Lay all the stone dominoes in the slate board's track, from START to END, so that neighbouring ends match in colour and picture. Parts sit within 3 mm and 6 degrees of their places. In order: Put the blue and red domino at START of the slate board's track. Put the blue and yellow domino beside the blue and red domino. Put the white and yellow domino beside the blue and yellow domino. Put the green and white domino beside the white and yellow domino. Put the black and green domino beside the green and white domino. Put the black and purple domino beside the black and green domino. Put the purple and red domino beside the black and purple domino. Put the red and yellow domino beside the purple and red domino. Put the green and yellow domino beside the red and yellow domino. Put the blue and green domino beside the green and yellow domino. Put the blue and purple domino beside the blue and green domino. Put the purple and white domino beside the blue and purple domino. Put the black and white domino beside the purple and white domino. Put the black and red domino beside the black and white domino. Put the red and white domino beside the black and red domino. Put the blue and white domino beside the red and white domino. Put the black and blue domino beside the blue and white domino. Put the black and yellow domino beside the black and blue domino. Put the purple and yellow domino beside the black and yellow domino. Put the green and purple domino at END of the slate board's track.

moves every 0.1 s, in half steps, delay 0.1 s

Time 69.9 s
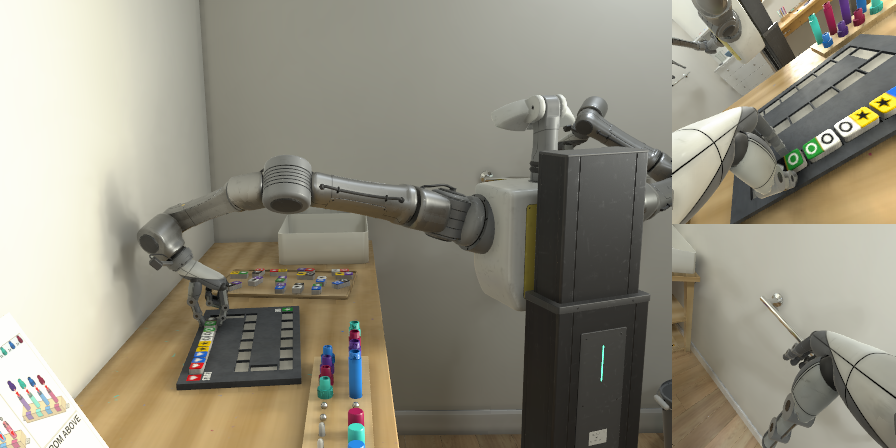C512 R682571778500600500469500595104t509490633i525612635m507613635r489613631e749573713 L424629611500600500400500490012t515470634i517432635m507452568r489454561e473547589

Lt500500499i500499500
Lt500502500i500497500
Lt499505500i500493500m500501503r500501503
Li499492500m500501507r500501506
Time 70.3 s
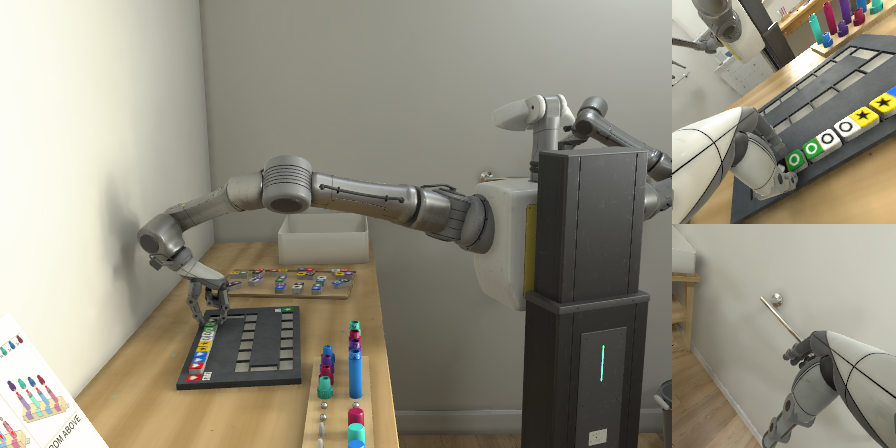C512 R682571778500600500469500595104t509490633i525612635m507613635r489613631e749573713 L424629611500600500400500490014t515471634i517430635m507452568r489454561e473547589

Lt500502500i499493500m500502508r500502507
Lt500499500m499500507r500501506
L503496499i500501500m499500505
Lr500500502
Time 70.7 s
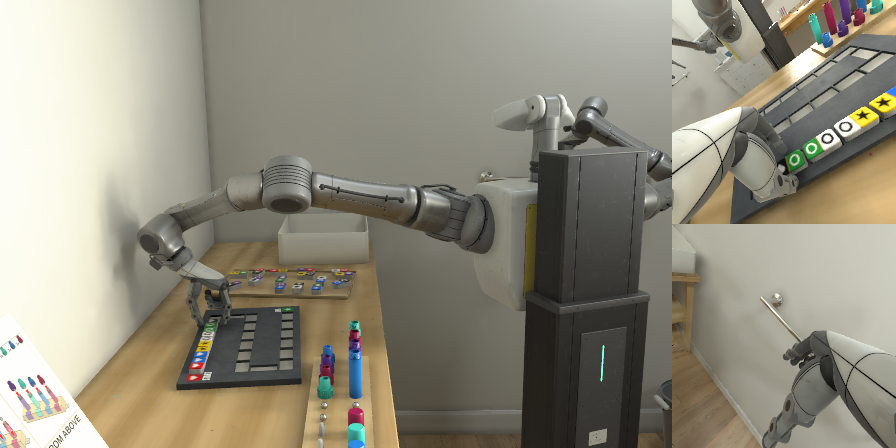C512 R682571778500600500469500595104t509490633i525612635m507613635r489613631e749573713 L424629611500600500400500490021t514475634i516421635m507454577r489457569e474547589

L503492499i500503500
L501488498m500499501r500500501
L501480498
L502472501500498500500
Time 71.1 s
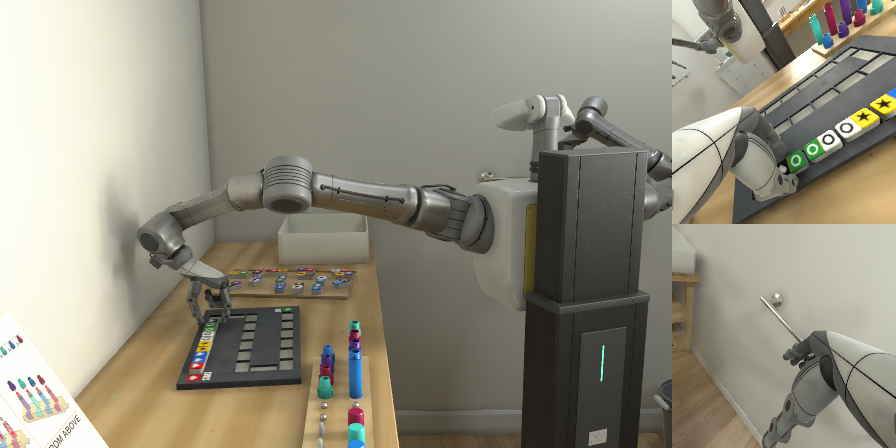C512 R682571778500600500469500595104t509490633i525612635m507613635r489613631e749573713 L424628611500600500400500490019t515474634i517424635m506453579r489457571e474547588

L504466515500486500500
L504468535500470500500
L503478556500452500500
L501490571500440500500
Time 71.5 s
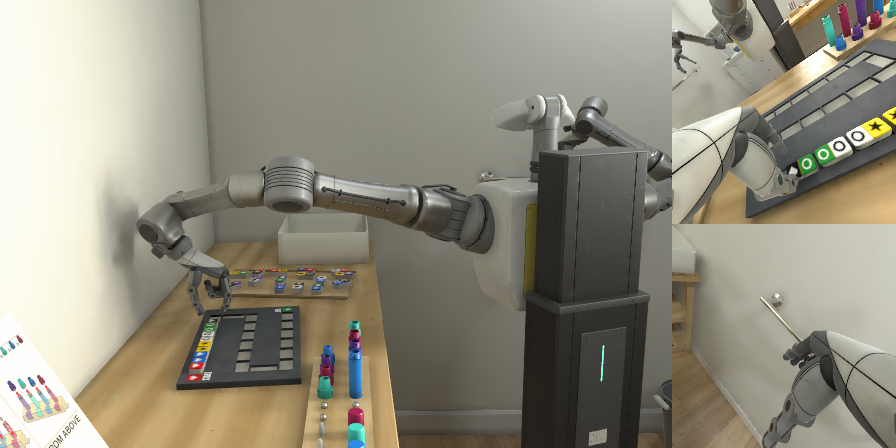C512 R682571778500600500469500595104t509490633i525612635m507613635r489613631e749573713 L424622615500600500402500480020t515474634i517424635m507453580r489457571e475547586

L502496582502428501500
L501496589502422501500
L502496591502420501500
L502498591504420502500
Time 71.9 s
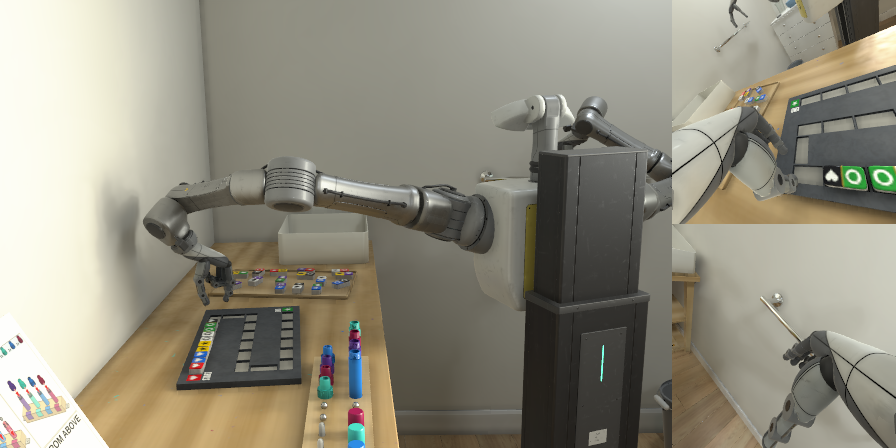C512 R682571778500600500469500595104t509490633i525612635m507613635r489613631e749573713 L424621631500600499422499437020t515474634i517424635m507453580r489457571e476546584

L503498594504420502500
L501496593504418502500
L501498593502418501500
L502498591503420503500
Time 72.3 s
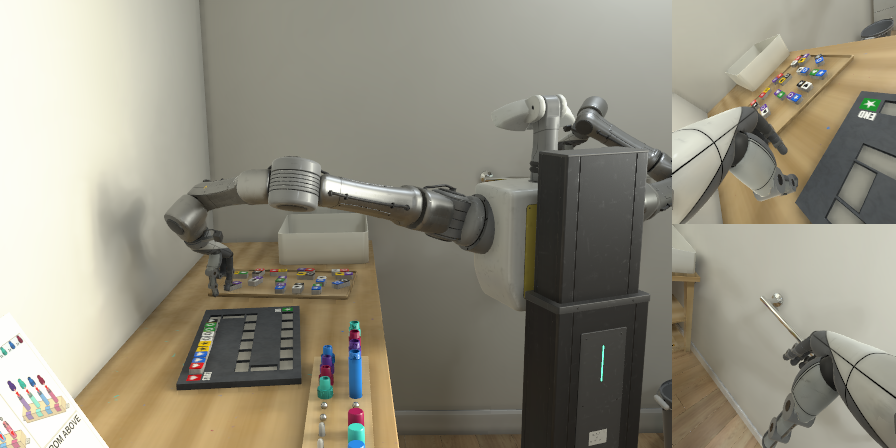C512 R682571778500600500469500595104t509490633i525612635m507613635r489613631e749573713 L424621650501600498469499405019t515474634i517424635m507453580r489457571e478546579

L502498587503426503500
L503496580503430503500
L502498578503434503500
L504500577503436503500
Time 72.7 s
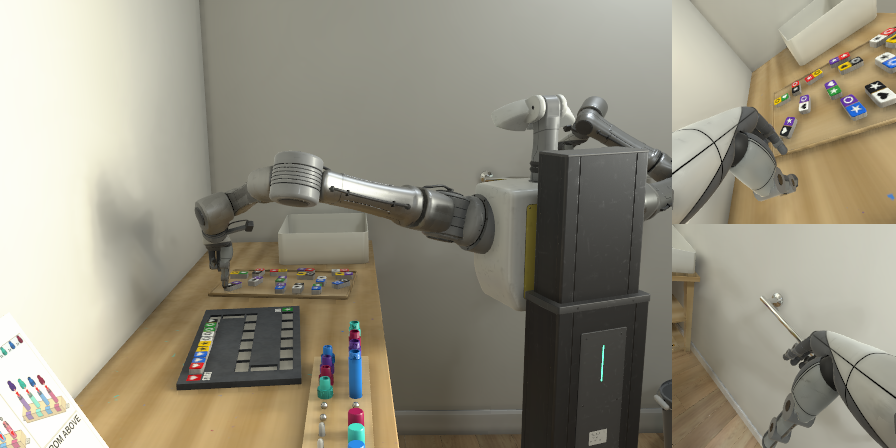C512 R682571778500600500469500595104t509490633i525612635m507613635r489613631e749573713 L423621668501600498522498403019t515474634i517424635m507453580r489457571e479543580

L504502577503438503500
L503506574503440503500
L503510565503446503500
L502512549503458503500
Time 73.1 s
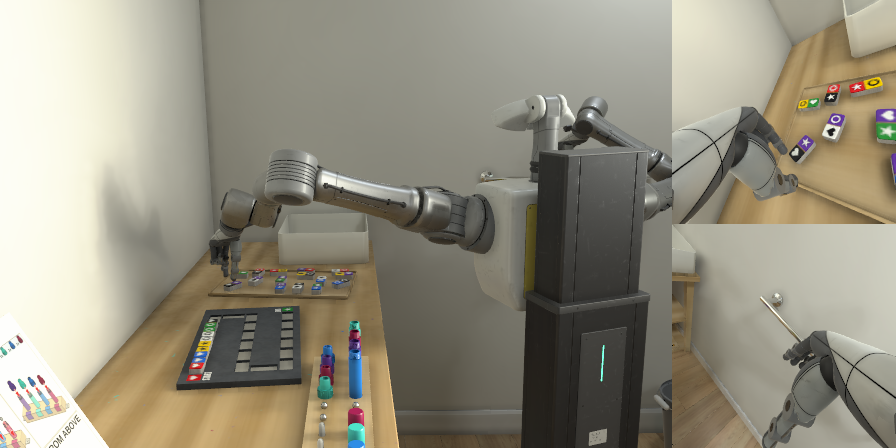C512 R682571778500600500469500595104t509490633i525612635m507613635r489613631e749573713 L424622684501600499562499422019t515474634i517424635m507453580r489457571e475544588

L502510534501470503500
L501506516
hold
hold
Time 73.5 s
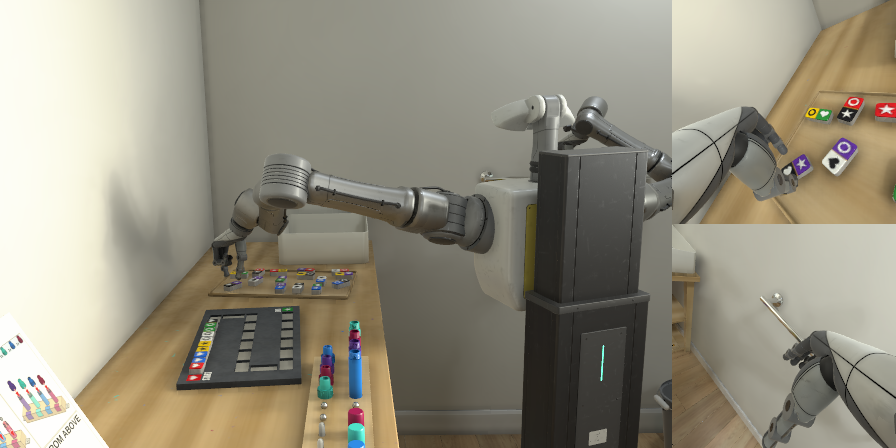C512 R682571778500600500469500595104t509490633i525612635m507613635r489613631e749573713 L424624692500600500578500438019t515474634i517424635m507453580r489457571e472546595

L502500496
L501508498500498500500
L501518498
L501526498
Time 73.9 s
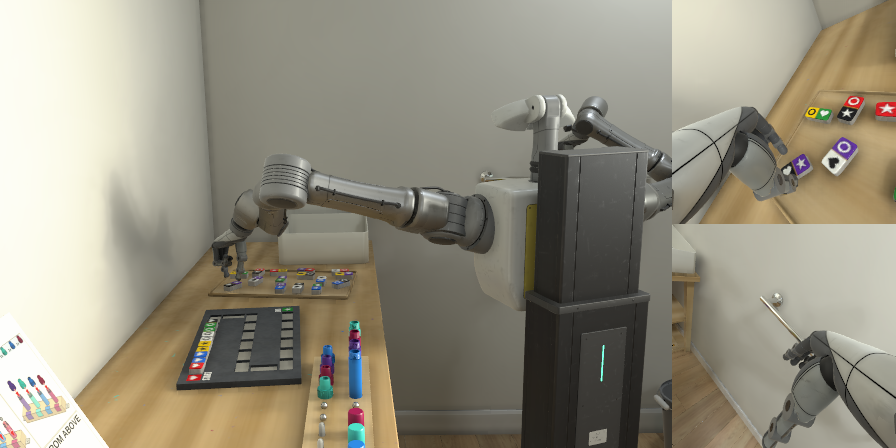C512 R683571778500600500469500595104t509490633i525612635m507613635r489613631e749573713 L424625692500600500579500438019t515474634i517424635m507453580r489457571e472547595

L502524496
L501518498
L501512498
hold
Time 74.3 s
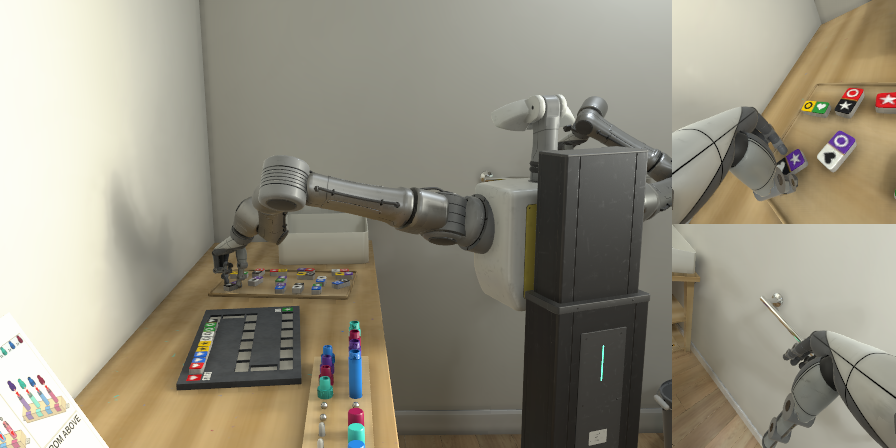C512 R682571778500600500469500595104t509490633i525612635m507613635r489613631e749573713 L423630691500600500579500438019t515474634i517424635m507453580r489457571e471548596

L503500499
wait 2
Li500502500
Lt501496500i500505500
hold
